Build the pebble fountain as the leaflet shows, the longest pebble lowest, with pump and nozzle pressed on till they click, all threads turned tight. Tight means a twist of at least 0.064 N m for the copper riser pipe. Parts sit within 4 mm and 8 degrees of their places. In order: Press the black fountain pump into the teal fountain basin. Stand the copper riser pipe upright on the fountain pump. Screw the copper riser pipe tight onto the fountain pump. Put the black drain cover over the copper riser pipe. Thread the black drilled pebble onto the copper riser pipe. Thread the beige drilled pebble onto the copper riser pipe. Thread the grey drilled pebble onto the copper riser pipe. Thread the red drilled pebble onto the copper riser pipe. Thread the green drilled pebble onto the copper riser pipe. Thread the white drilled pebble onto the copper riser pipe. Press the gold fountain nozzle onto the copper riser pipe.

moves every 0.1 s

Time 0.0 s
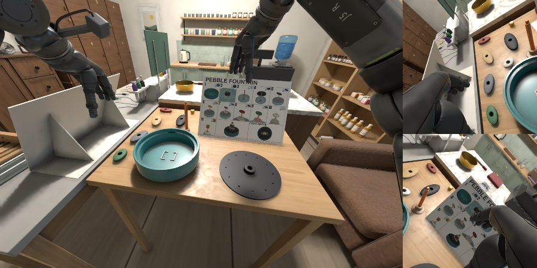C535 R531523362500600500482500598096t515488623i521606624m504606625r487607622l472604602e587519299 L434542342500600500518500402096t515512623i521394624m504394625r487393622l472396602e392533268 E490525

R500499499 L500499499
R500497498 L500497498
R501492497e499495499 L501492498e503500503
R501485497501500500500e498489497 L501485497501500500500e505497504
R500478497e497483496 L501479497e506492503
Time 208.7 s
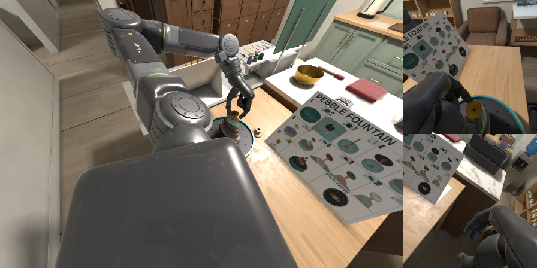C556 R609579186492599512582500557031t515524624i524569625m506570625r490540566l478540560e549552105 L534599339480588457410501544022t516480624i515429625m507456566r490458559l478459553e449543359 E575556

L501473499t499503500m499501507l500501503
L501466500t499499500m499500506r500499503
L502458500r500500502l500500502
L502453500r500500502
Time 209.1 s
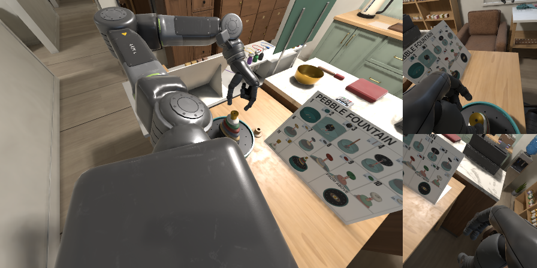C556 R609580186492599512582500557031t515524624i524569625m506570625r490540566l478540560e549552105 L534585339481588457410501544028t515483624i515424625m506456573r490458564l478460556e448542358 E575556

L501452500r500501502
L501457500l501500502
L501466500
L502479500
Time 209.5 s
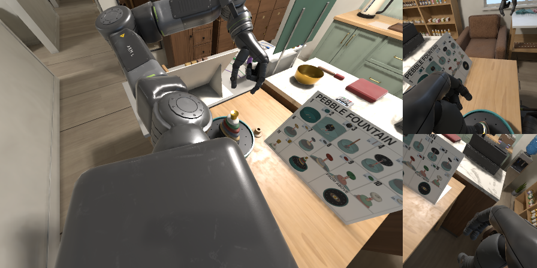C556 R609580186492599512582500557031t515524624i524569625m506570625r490540566l478540560e549552105 L534569339481588457410501544028t515483624i515424625m506456574r490459565l479461559e449543359 E575556

L502490500
hold
hold
hold
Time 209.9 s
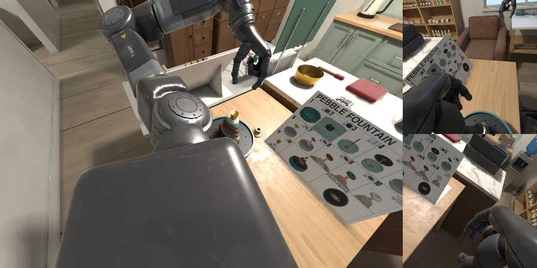C556 R609580186492599512582500557031t515524624i524569625m506570625r490540566l478540560e549552105 L534565339480588457410501544028t515483624i515424625m506456574r490459566l479461559e450543359 E575556

hold
hold
hold
hold
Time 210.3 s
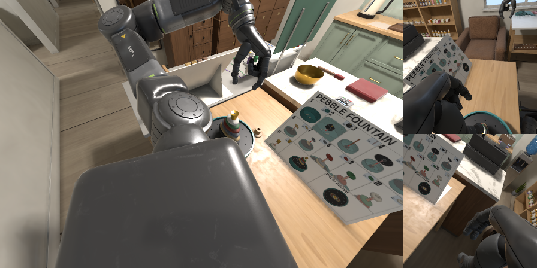C556 R609580186492599512582500557031t515524624i524569625m506570625r490540566l478540560e549552105 L534565339480588457410501544028t515483624i515424625m506456574r490459566l479461559e450543359 E575556

hold
hold
hold
hold
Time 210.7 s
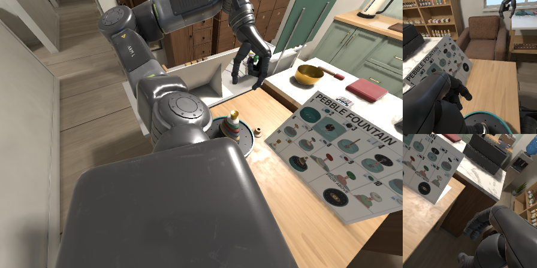C556 R609580186492599512582500557031t515524624i524569625m506570625r490540566l478540560e549552105 L534565339480588457410501544028t515483624i515424625m506456574r490459566l479461559e450543359 E575556

done
